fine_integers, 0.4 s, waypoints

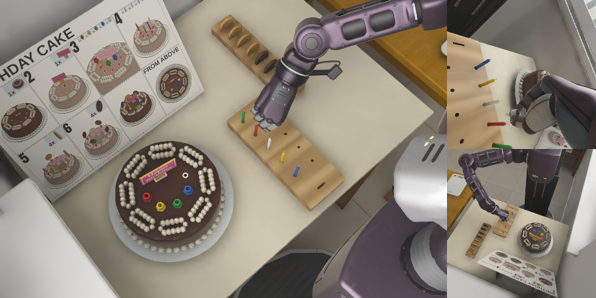R 391 -157 111, 27 16 -95, -43 90 3, 2, tips 13 28 104, 14 47 105, 6 38 53, -9 34 48, -18 34 43. Base. Camera 140 213 991, 28 -28 -92, -72 -70 -1
39129,-15672,11069,-6168,27661,1405,227,1255,2777,10386,1361,4747,10530,564,3779,5311,-859,3406,4791,-1786,3415,4315,0,0,0

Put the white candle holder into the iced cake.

39742,-8671,13931,-10560,26551,2134,33,1456,3977,10086,1472,3715,10127,563,3781,5302,-858,3505,4691,-1786,3515,4316,-7,19,1
